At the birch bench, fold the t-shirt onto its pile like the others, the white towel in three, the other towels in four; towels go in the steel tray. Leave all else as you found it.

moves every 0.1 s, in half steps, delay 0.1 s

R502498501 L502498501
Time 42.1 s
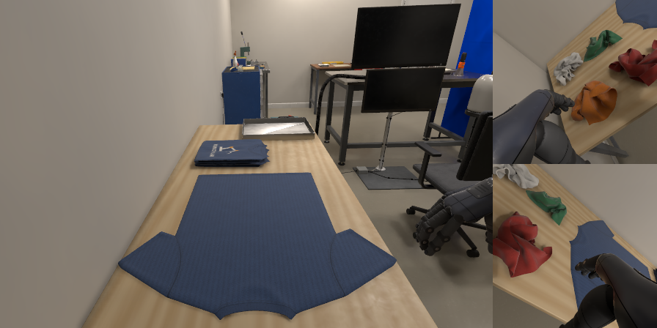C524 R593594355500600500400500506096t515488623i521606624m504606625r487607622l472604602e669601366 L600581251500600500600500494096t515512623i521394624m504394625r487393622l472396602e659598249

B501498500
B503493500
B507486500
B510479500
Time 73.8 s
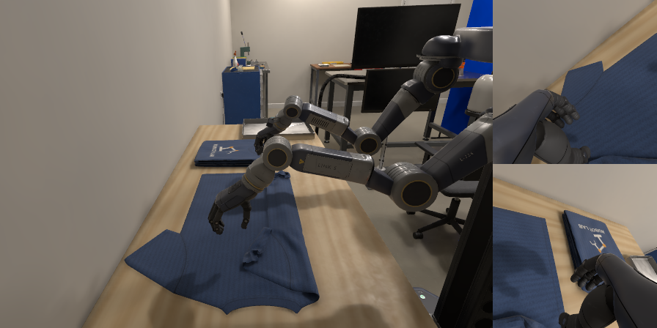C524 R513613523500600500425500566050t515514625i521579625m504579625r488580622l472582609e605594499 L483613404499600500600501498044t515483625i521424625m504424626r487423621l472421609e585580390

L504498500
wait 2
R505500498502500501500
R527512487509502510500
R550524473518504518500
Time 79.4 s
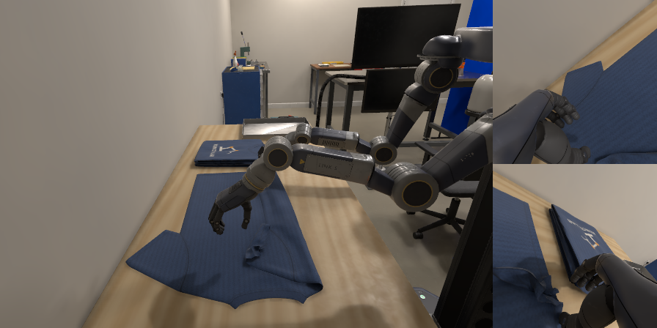C524 R517635543480597516424474559049t515515625i521579625m504579625r488580622l472582609e624605501 L483613404500600500600500498044t515483625i521424625m504424626r487423621l472421609e585580390

R529498499
R529498499
R528500501
R526500500
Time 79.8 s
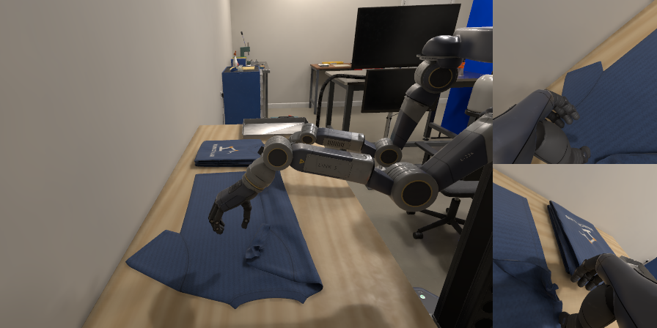C524 R523635543480597516424474560049t515515625i521579625m504579625r488580622l472582609e629607500 L483613404499600500600501498044t515483625i521424625m504424626r487423621l472421609e585580390

R524494499
R520488500
R509476499498498499500
R502466496497496497500
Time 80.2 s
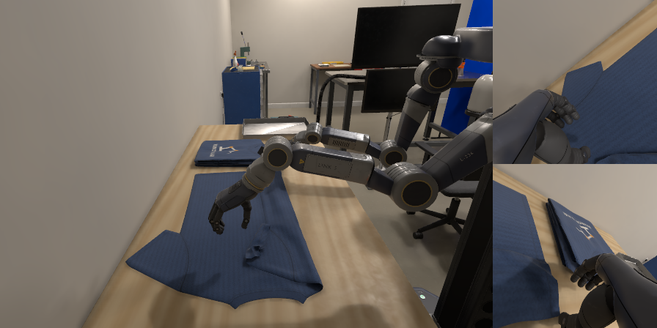C524 R527634543480597516424474559050t515514625i521579625m504579625r488580622l472582609e632608500 L483613404499600500600501498044t515483625i521424625m504424626r487423621l472421609e585580390

R490448492493490491500
R483432489491482485500
R480426485490478483500
R482432486489480485500
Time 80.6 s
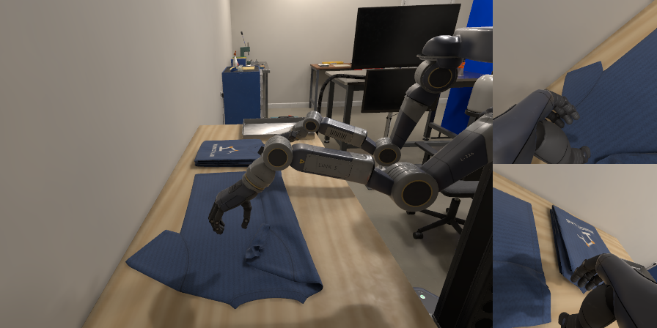C524 R524622541486599509417484553050t515514625i521579625m504579625r488580622l472582609e622604504 L483613404499600500600501498044t515483625i521424625m504424626r487423621l472421609e585580390

R490456492493488491500
hold
hold
R503498499
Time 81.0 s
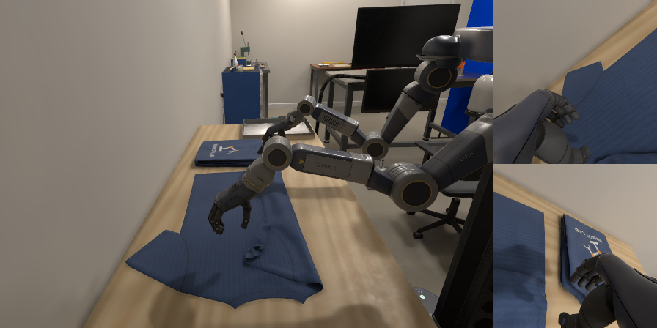C524 R523615539492600504412491547050t515514625i521579625m504579625r488580622l472582609e617601506 L483613404499600500600501498044t515483625i521424625m504424626r487423621l472421609e585580390

hold
B504500500
B512499500
B521498500
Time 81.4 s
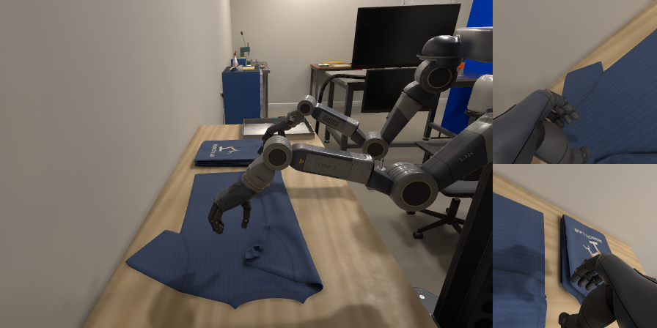C524 R521614540492600504412490547050t515514625i521579625m504579625r488580622l472582609e615601506 L482612404499600500600501498044t515483625i521424625m504424626r487423621l472421609e583580390

B529497500
B536497500
B542496500
B546496500
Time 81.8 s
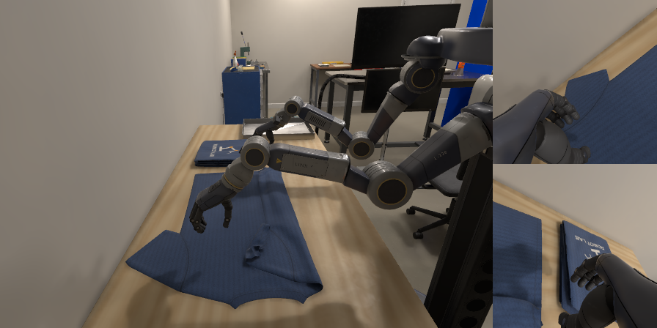C524 R505615542492600504412491547050t515514625i521579625m504579625r488580622l472582609e599601508 L466613407499600500600501498044t515483625i521424625m504424626r487423621l472421609e567580393

B549495501
B551495501
B551495500
B550496500
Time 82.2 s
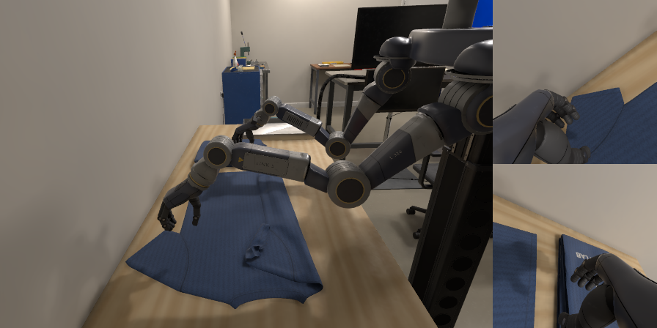C524 R483615545492600504412491547050t515514625i521579625m504579625r488580622l472582609e578601512 L444613410499600500600501498044t515483625i521424625m504424626r487423621l472421609e546580396

B548496500
B544496500
B538496500
B532497500
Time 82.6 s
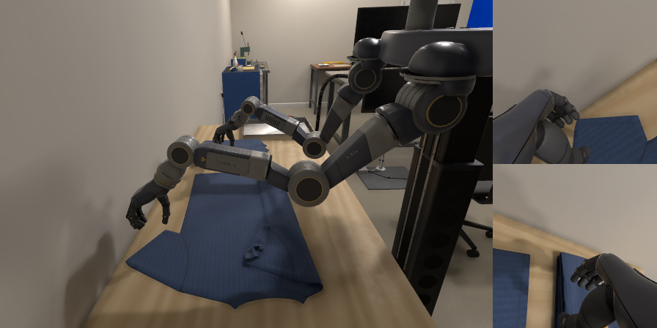C524 R464615548492600504412491547050t515514625i521579625m504579625r488580622l472582609e558601514 L424613413500600500600500498044t515483625i521424625m504424626r487423621l472421609e527580399

R504496500500500500500 B525498500
B516499500
B507499501
hold
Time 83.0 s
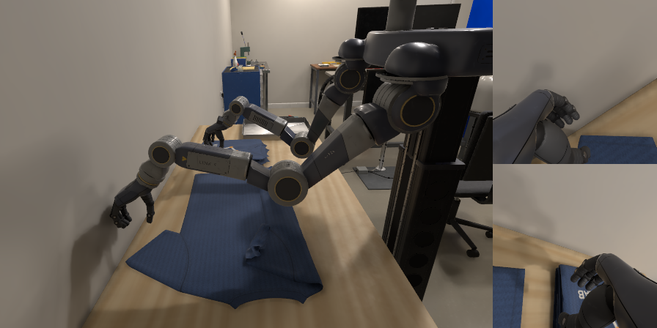C524 R456615549492600504412491547050t515514625i521579625m504579625r488580622l472582609e551601516 L417613414500600500600500498044t515483625i521424625m504424626r487423621l472421609e519580400

hold
hold
hold
R487512484499488497500t500502500i500498500m500498500r500498500l500499500 L499514491500498500500t500499500i500501500m500501500r500501500l500501500
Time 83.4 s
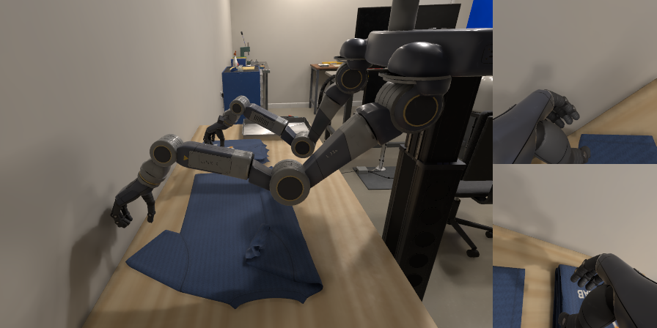C524 R457614549492600504412491547050t515514625i521579625m504579625r488580622l472582609e550601516 L418613414499600500600501498044t515483625i521424625m504424626r487423621l472421609e519580400

R478522469500476496500t500503500i500499500m500499500r500495500l500496500 L501524483
R478524465500472496500t500507499i500497500m500498500 L503528477500496500500
R478524465499472497500t500501500i500499500 L503528477500496500500
R475524466499472497500t500505500i500497500m500498500 L500528478500496500500
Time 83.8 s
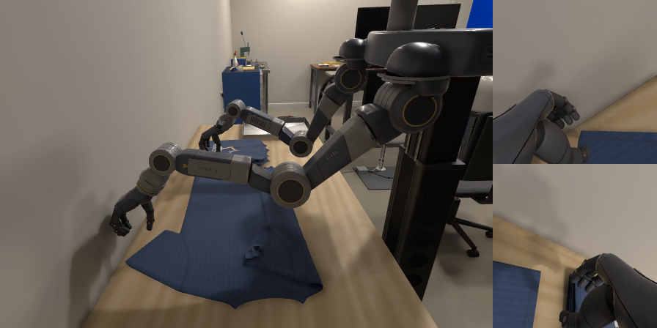C524 R451620542495600502404494529043t515519624i521577625m504577625r488576622l472578609e549600516 L417619410500600500600500501042t515482625i521425625m504425625r487424621l472422609e520582399

R475524466500472496500t500499500i500499500m500498500 L500528478
R476526464498472495500t500504500i500498500 L500528480500496500500
R476524464497472497500t500498500i500499500 L501528481
R475524466499472497500t500499500 L502526479500496500500
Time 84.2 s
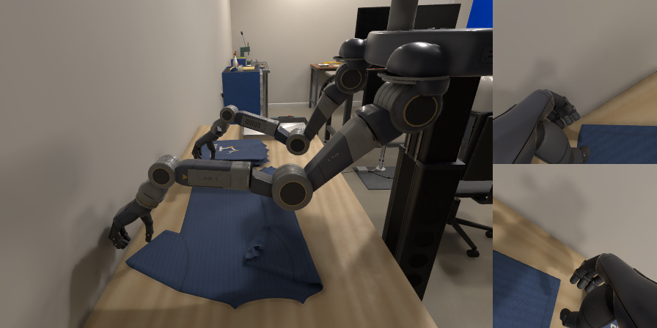C524 R446626534498600501400498508040t515520624i521575625m504575625r488576622l472578609e545598517 L417626405500600500600500503042t515482625i521425625m504425625r487424621l472422609e521582397

R478522469499474497500 L504526480
R489514480499484497500i500501500 L503516488
hold
hold
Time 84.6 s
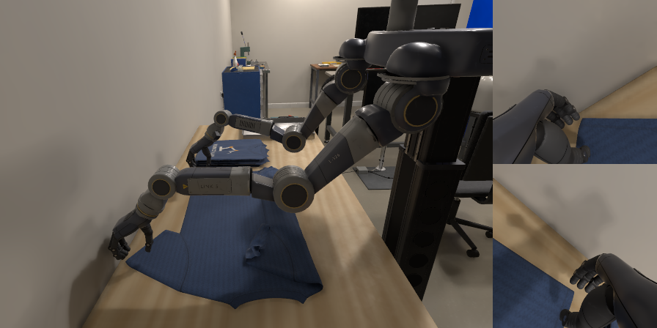C524 R442629530500600500400500495042t515519624i521575625m504575625r488576622l472578609e542595518 L417630403500600500600500505042t515482625i521425625m504425625r487424621l472422609e521583397

hold
hold
R504512500 L504512500
R506528500 L506526500
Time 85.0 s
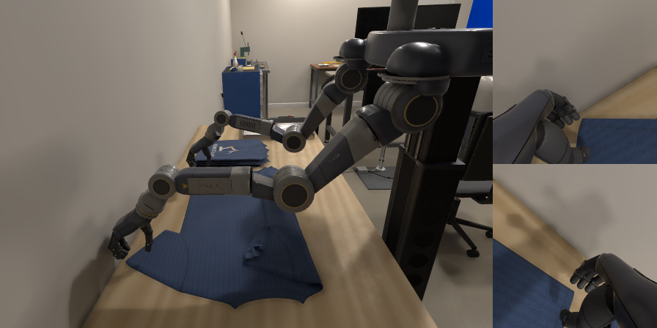C524 R443630530500600500400500495042t515519624i521576625m504575625r488576622l472578609e542596517 L417630403500600500600500504042t515482625i521425625m504425625r487424621l472422609e521583397

R506534500 L507532503500498500500
R506530500499500502500 L507528503
R506518500 L506518502
hold
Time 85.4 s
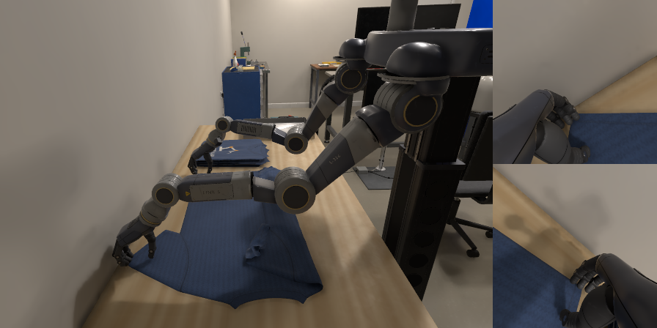C524 R443637530500600500400500495042t515519624i521576625m504575625r488576622l472578609e544597517 L418637403500600500600500505042t515482625i521425625m504425625r487424621l472422609e522584397

L503498499
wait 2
R503500499 L503502499
R503502499 L503504499
R503504499 L503504499
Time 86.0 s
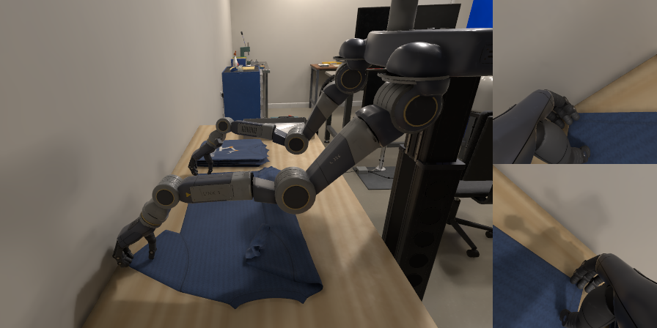C524 R444637530500600500400500495042t515519624i521576625m504575625r488576622l472578609e545597517 L418637403500600500600500505042t515482625i521425625m504425625r487424621l472422609e522584397

R501506498 L504502502
R500506500 L504502500t500500499
R503506499 L503504499
R503508499 Li500499500
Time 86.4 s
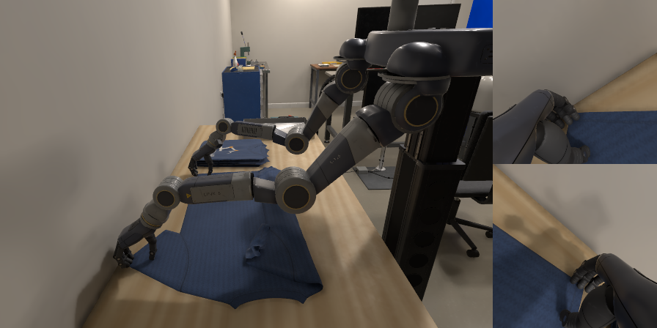C524 R443638530500600500400499495042t515518624i521576625m504575625r488576622l472578609e544597517 L418638403500600500600500505042t515482624i521425625m504425625r487424621l472422609e522584397

L502504501500500500500
R503506499
Li501499500
Lt500499500m499499500
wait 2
Rt500505500i500495500m500495500r500494499l500496500 L504504500t500495500i500504500m500505500r500505500l500505500
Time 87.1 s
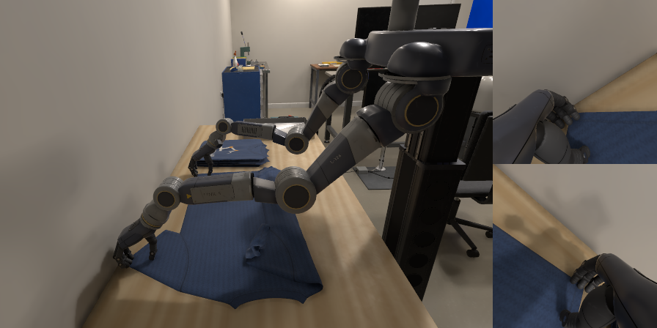C524 R443638530500600500400500495042t515518624i521576625m504575625r488576622l472578609e544597517 L418638403499600500600501505042t515482624i521425625m504425625r487424621l472422609e522584397

R504506500 L506504500
R506506500i500495500m500495500r500494500l500496500 L507504499i500504500l500505500
R509506499t500505500i500495500m500495500r500495500l500495500 L509504499t500496500i500504500m500505500r500504500l501505500
R509506499i500495500m500495500r500496500l500495500 L509506499i500504500m500505500r500504500l501505500
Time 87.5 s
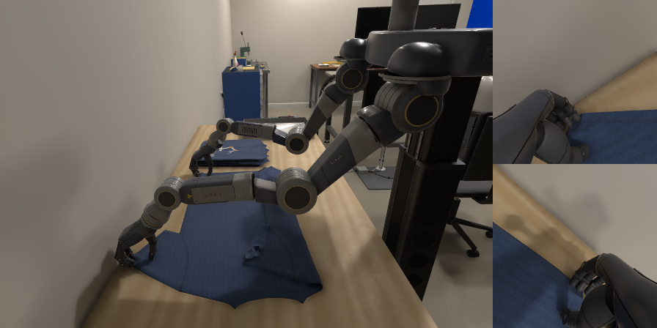C524 R444638530500600500400500495033t515522624i521570625m504569625r488569622l472573609e545598517 L418638403499600500600501505033t515478624i521429625m504430625r487429621l472428609e523585397

R508506501t500504500i500495500m500495500r500495500l500495500 L509506499t500497500i500504500m500505500r500504500l500505500
R508506501t500504500i500495500m500495500r500495500l500495500 L509506499t500497500i500504500m500505500r500504500l500505500
R509506499t500504500i500495500m500495500r500495500l500495500 L509508499t500497500i500504500m500505500r500504500l500505500
R509506499t500504500i500495500m500495500r500495500l500494500 L509508499t500497500i500504500m500505500r500504500l500505500
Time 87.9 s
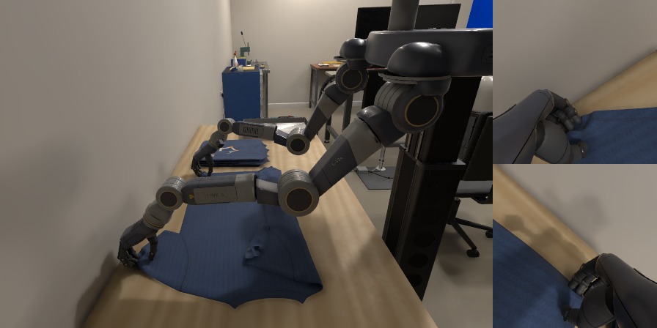C524 R445638530499600500400499495022t515526624i521564625m504563625r488563622l472566609e546598517 L419638404499600500600501505024t515475624i521434625m504436625r487435621l472435609e524586397

R508508501t500505500i500495500m500495500r500495500l500494500 L511508500t500496500i500504500m500505500r500504500l500505500
R508508501t500505500i500495500m500495500r500495500l500494500 L511508500t500496500i500504500m500505500r500504500l500505500
R509508499t500505500i500495500m500495500r500495500l501494500 L509508499t500497500i500504500m500505500r500504500l500505500
R509508499t500505500i500494500m500495500r500495500l501494500 L509508499t500497500i500504500m500505500r500504500l500505500
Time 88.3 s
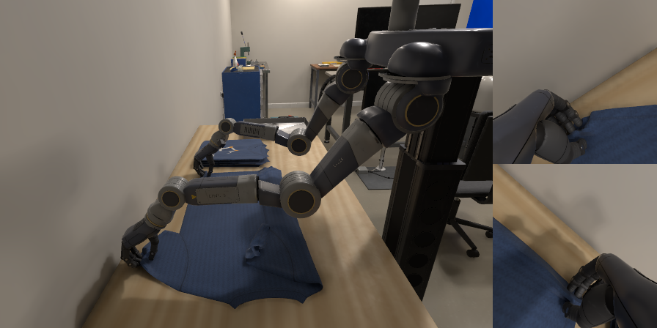C524 R446638530499600500400499495012t515531624i521558626m504557625r488556622l472559609e547599516 L420638404499600500600501505015t515470624i521439625m504442625r487440621l472441609e525587397

Rt500505500i500494500m500495500r500495500l500494500 L512508498t500496500i500504500m500505500r500505500l500505500
R508508501t500505500i500494500m500495500r500495500l500494500 Li500504500m500505500r500505500l500505500
R509508499t500506500i500493499m500494500r500495500l500494500 L509508499t500497500i500504500m500505500r500505500l500505500
Rt500507499i500493498m500494499r500495500 L509510499t500496500i500504500m500505500r500505500l501505500
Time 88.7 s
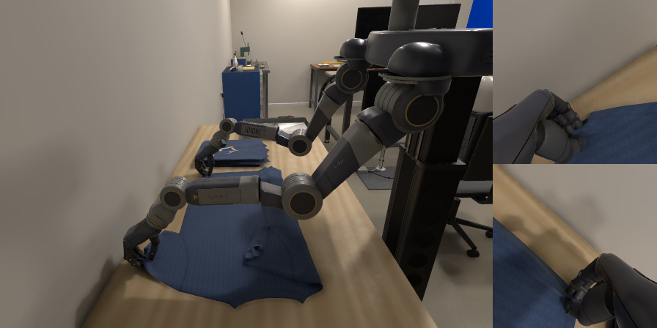C524 R447637530499600500400499495003t515534625i521553626m504552626r488550622l472551610e548600516 L421638404499600500600501505005t515466624i521444625m504448625r487445621l472447609e526588397

R506508500t500507499m500494499 Li500504500m500505500r500505500
Rt500507498m500498498 L505508498t500496500i500504500m500504500r500505500
Rt501511497i499493498m501497498 Lt500495500i500504500r500505500l500501500
Rt501514496i499491497m501496498 Lt500494500i500504500m500501500
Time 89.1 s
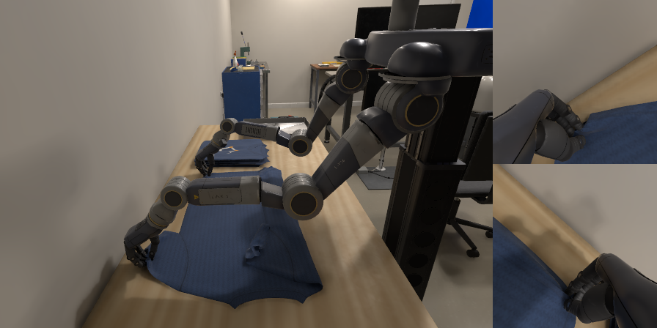C524 R447638530499600500400499495001t515535625i522551626m503551626r488547622l472549610e548600516 L422638404499600500600501505000t515465625i521448625m504452626r487451622l473451609e526588397

Lt500498499i500505499
Lt500495499i500502499m500502499
Rm500495498 L504508500t501490497i499504498m501504498
Ri498491497 Lt501486496i499506498m501505498
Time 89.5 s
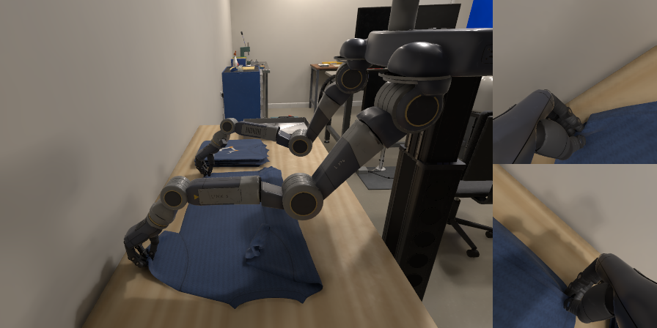C524 R447637530499600500400499495000t516535625i522550626m504551626r488547622l472549610e548600516 L422638404499600500600501505000t515465625i521449626m504451626r487453622l472451609e526588397

Lt501485496
hold
hold
R508500501499500502500t501514496 L515488500499500502500
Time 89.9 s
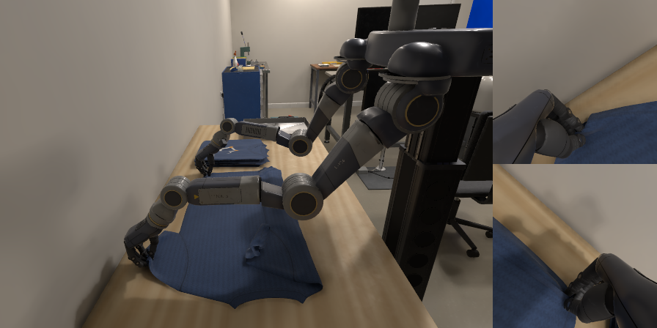C524 R447637530499600500400499495000t515535625i522551626m503551626r488547622l472549610e548600516 L422637404499600500600501505000t515464625i521449626m504452626r487453622l472451609e526588397

R513490501500500504500 L527468498500500504500
R515484500500500506500 L530452500501500509500i500507497
R515480500500500506500 L534448501499500508500
R515482500500500506500 L537452500500500506500i499507497
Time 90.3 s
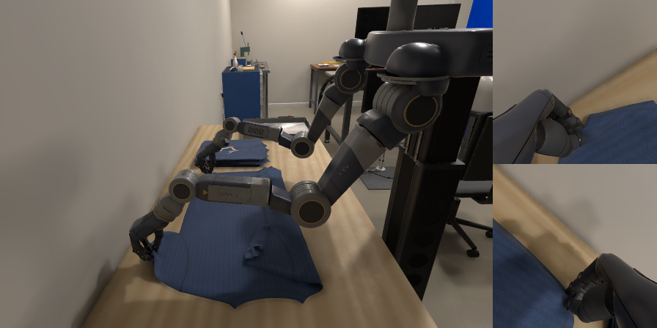C524 R450635530495600499400495495000t515536625i522551626m503551626r488547622l472549610e551602516 L428629404494600499600506505000t515463625i522449626m504451626r487453622l472451609e533595396

R513484501501500509500 L537456500500500506500
R513488501501500509500 L534458501500500506500
R513486501500500506500 L536458502500500506500
R513488501500500506500 L537456500501500507500
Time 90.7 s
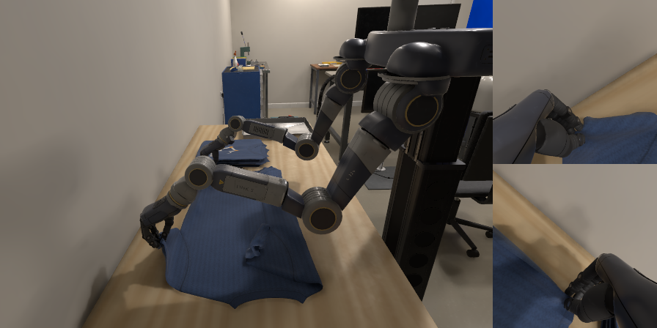C524 R452632531490599500401490495000t515536625i522551626m503551626r488547622l472549610e555604515 L435620404489599499599511505000t515463625i521448626m504451626r487453622l472451609e539599396

R513486501499500508500 L537456500501500507500
R515488500499500508500 L537458500500500506500
R513488501500500506500 L534462501500500506500
R509492499 L522474500
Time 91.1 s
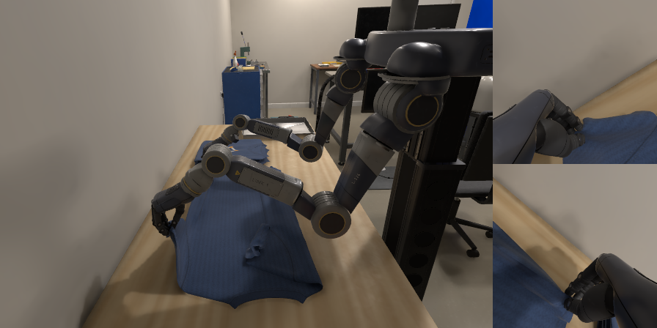C524 R454629531484599499401484495000t515536625i522551626m503551626r488547622l472549610e559605514 L442610404483599499598517506000t515463625i521448626m504451626r487453622l472451609e544602396

hold
hold
R500500500
hold
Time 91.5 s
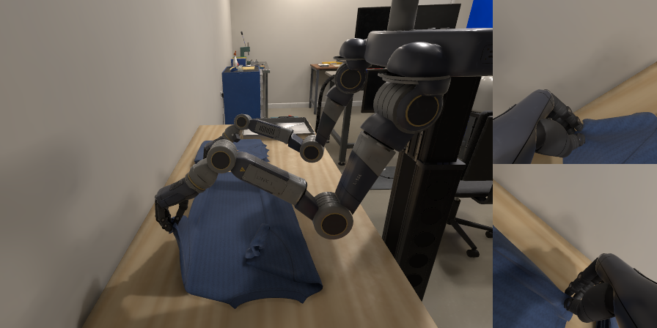C524 R454629531484599499401484495000t515536625i522551626m503551626r488547622l472549610e559606514 L443610404483599499598517506000t515463625i521448626m504451626r487453622l472451609e545602396

hold
hold
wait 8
R509496499500500504500 L525490502498500504500
R515492500501500509500 L547480502499502508500
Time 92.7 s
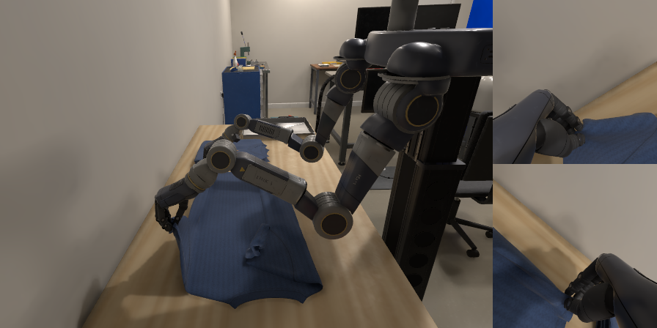C524 R454629531484599499401484495000t515536625i522551626m503551626r488547622l472549610e560606514 L444609404483599499598517505000t515463625i521448626m504451626r487453622l472451609e546603396

R522490500501500509500 L555476503499502508500
R519490501501500509500 L554476501500500506500
R517492501501500509500 L551478502500500506500
R517492501499500508500 L551478502499500508500
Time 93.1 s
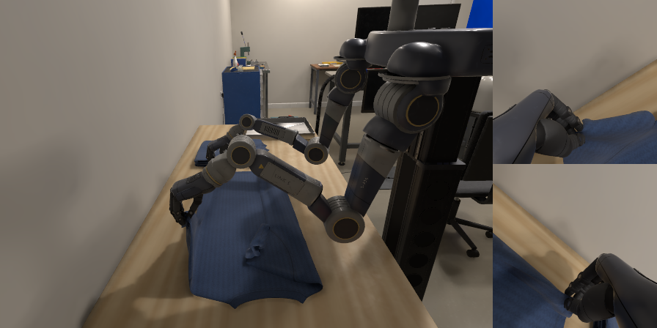C524 R458627531477597499403477495000t515536625i522551626m503551626r488547622l472549610e565608512 L455604405477597499597523505000t515463625i521448626m504451626r487453622l472451609e555607397

R517492501499500508500 L551478502499500508500
R517492501501500509500 L553480503501500507500
R520494500501500509500 L553486503501500507500
R518496499499500508500 L552492500499500508500
